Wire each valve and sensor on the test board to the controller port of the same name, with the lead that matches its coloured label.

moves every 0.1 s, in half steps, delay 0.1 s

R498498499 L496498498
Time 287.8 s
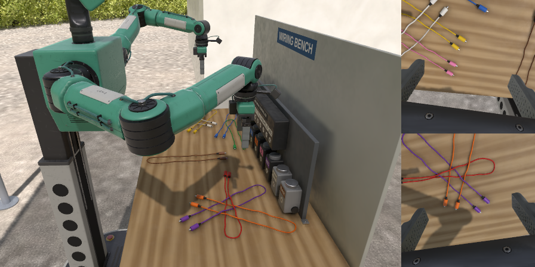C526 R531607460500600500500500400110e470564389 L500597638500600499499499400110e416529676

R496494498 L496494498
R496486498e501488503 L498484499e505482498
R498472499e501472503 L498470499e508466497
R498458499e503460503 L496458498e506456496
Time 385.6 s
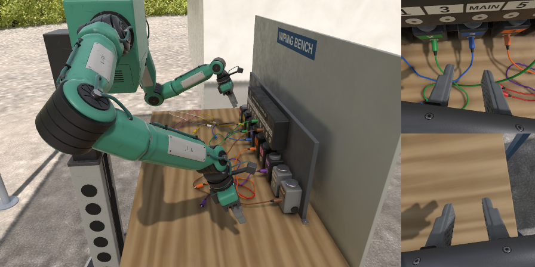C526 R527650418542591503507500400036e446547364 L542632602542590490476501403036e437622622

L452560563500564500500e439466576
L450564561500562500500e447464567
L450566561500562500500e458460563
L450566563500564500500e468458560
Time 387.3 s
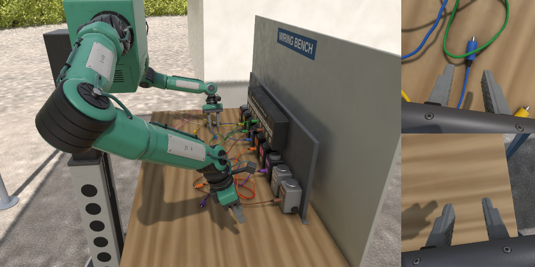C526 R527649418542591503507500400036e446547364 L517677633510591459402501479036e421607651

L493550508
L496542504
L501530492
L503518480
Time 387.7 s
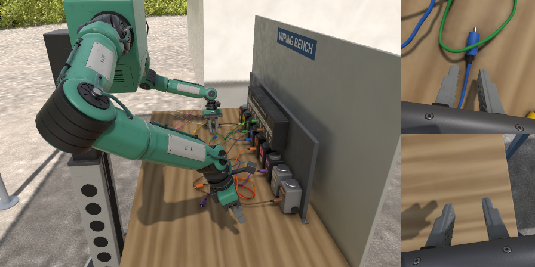C526 R527649418542591503507500400036e446547364 L516686634509590458402500479025e423609648

L504508470
L504500468
L504498468
L504498472
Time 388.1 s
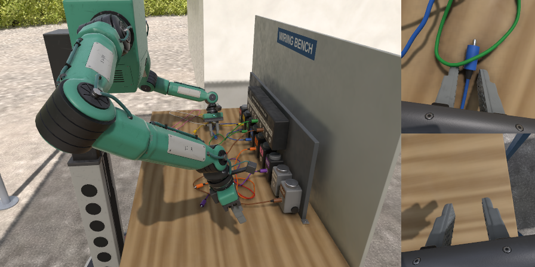C526 R527649418542591503507500400036e446547364 L518689629509591459402500479025e424611645

L503498482
hold
hold
L498500502500500500475
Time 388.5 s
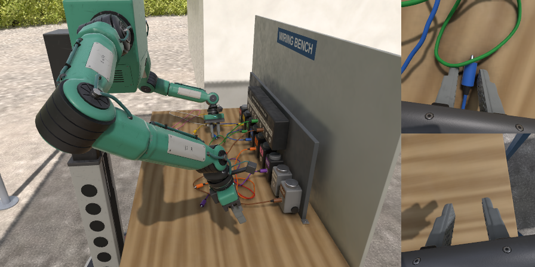C526 R527649418542591503507500400036e446547364 L519689624509591459402500479025e425612644

hold
hold
hold
hold
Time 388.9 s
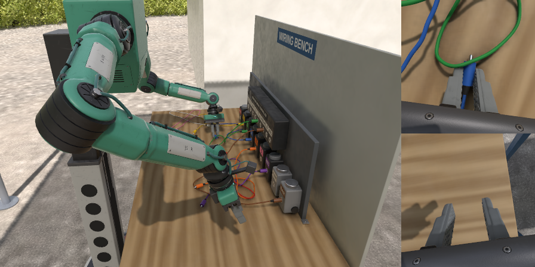C526 R527649418542591503507500400036e446547364 L519689625509591459402500479014e425612644

hold
L489496519
L478494537
L473494546
L475490544e483490513
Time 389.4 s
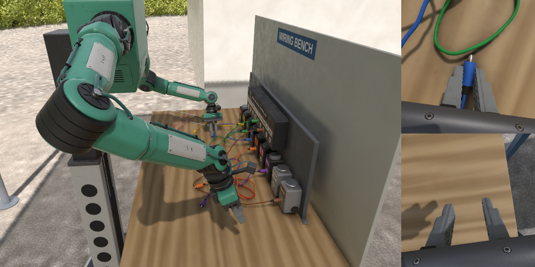C526 R527650418542591503507500400036e446547364 L516688630509591459402500479014e423610646

L484468529
L495440510
L500414498500494500500
L501398490500486500500
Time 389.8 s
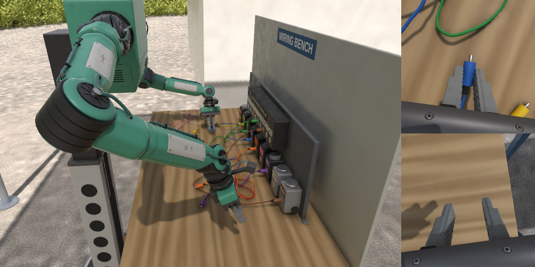C526 R527649418542591503507500400036e446547364 L513679635509591459402500478014e419607650

L499392480500474500500
L502396470498462500500e468492504
L509402462498450500500e473506488
L517406455500442500500e484518477
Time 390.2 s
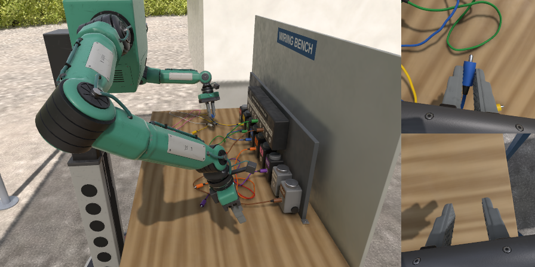C526 R527649418542591503507500400036e446547364 L514657630518591462410500456014e412603654

L525418452500438500500e500528466
L535432452500434500500e517540455
L543448453500432500500e536548442
L549462453500432500500e551552431
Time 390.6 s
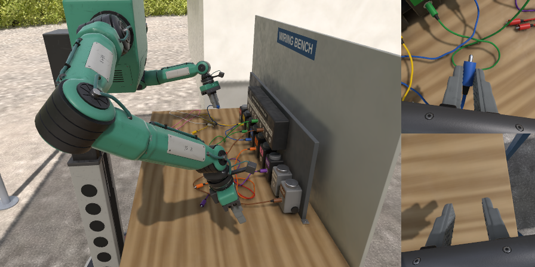C526 R527650418542591503507500400036e446547364 L521640620534591475440500420014e411608647

L555476454500432500500e561552422
L561488456500434500500e572550415
L565498460500442500500
L566508470500452500500
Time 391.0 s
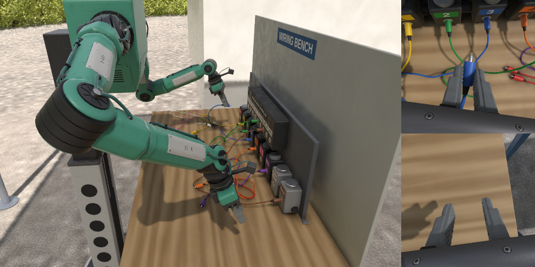C526 R527650418542591503507500400036e446547364 L533636610541591494486499401014e424620630

L567514482502468500500
L565518492500482498500
L556518502500492498500
L544514505
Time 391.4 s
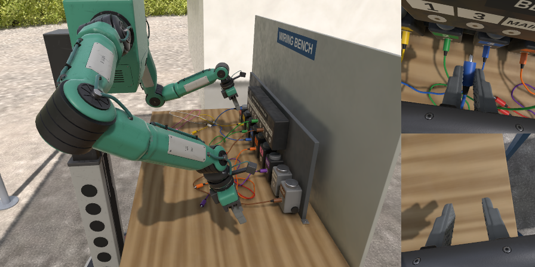C526 R527650418542591503507500400036e446547364 L548639606542591503507500400014e439623619

L524506504
hold
hold
hold
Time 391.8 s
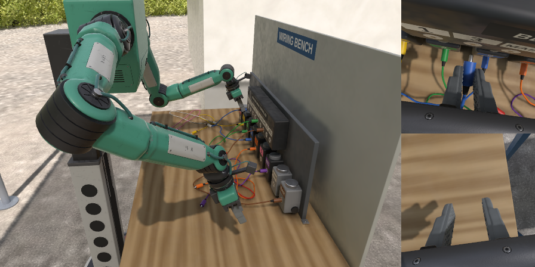C526 R527650418542591503507500400036e446547364 L553641606542591503507500400014e444623617

hold
hold
L500500504
L498500504
L498500504
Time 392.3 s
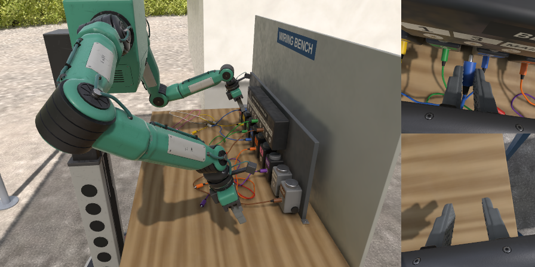C526 R527650418542591503507500400036e446547364 L553641606542591503507500400014e444623618

hold
hold
hold
L504498500
L512498501
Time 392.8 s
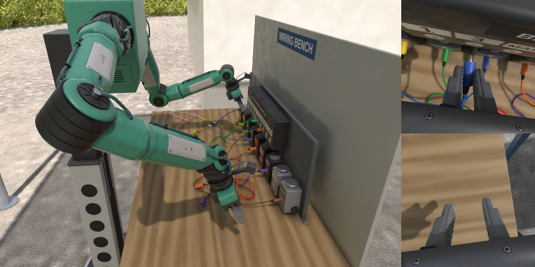C526 R527650418542591503507500400036e446547364 L553641607542591503507500400014e444623618

L514498503
L514498503
L514498503
L518498503
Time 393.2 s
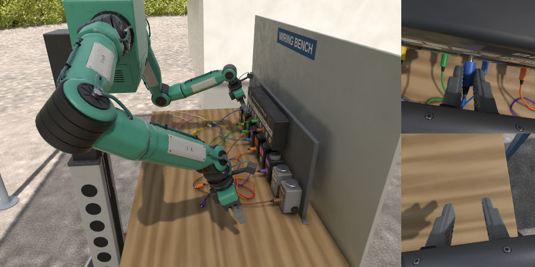C526 R527650418542591503507500400036e446547364 L557641607542591503507500400014e447622617

L526496504
L534498506
L534498506
hold
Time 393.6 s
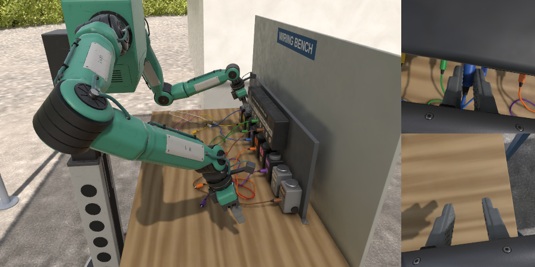C526 R526649418542591503507500400036e446547364 L559641607539592502507500400014e451621617

L520498505
L512498505
L502498504
L494498504
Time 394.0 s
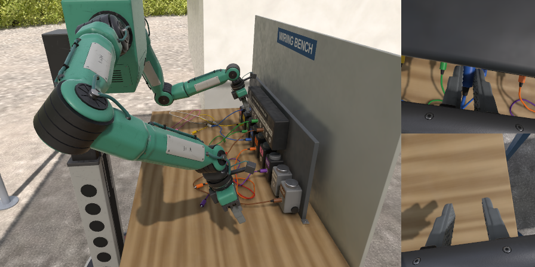C526 R526649418542591503507500400036e446547364 L559641607540592503507500400014e451621617

L492498501
hold
hold
L494498502500500500522
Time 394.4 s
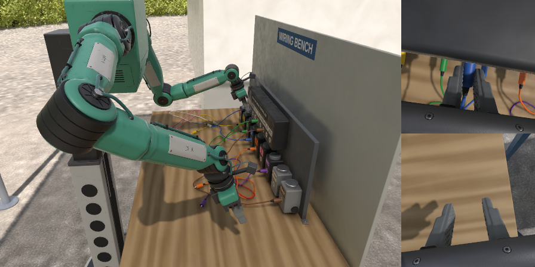C526 R527650418542591503507500400036e446547364 L559641607542591503507500400014e449622617

hold
hold
hold
L490488501
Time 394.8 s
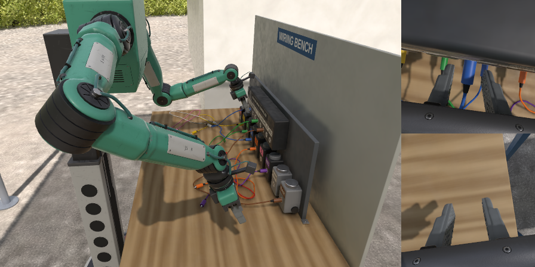C526 R526649418542591503507500400036e446547364 L558641607542591503507500400036e448622617

L478470501
L456454495498496500490
L435448486498490500500
L424466471500482500500
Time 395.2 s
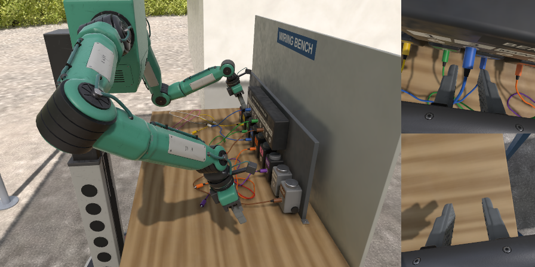C526 R527650418542591503507500400036e446547364 L552634606542591504510500400026e446622618

L421500459500472500500
L423528449500466500500
L427540445500462500500
L435548446500458500500
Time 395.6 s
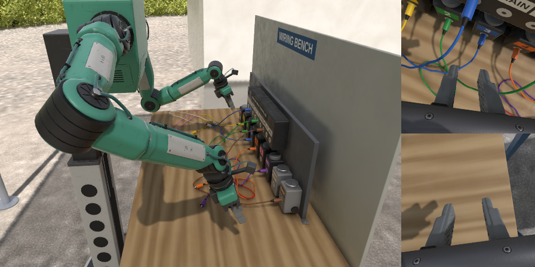C526 R526650418542591503507500400036e446547364 L535635596540591512531499405026e434626610

L444558442500452500500
L460564441502446500500
L474570442502442500500
L488574443500442500500
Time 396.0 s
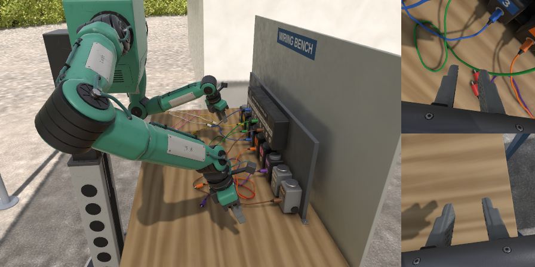C526 R526649418542591503507500400036e446547364 L525648583532591527564500423026e423630592

L498578446500442500500
L503580454500448500500
L504578466500460500500e523492451
L505572478500474498500e524498496
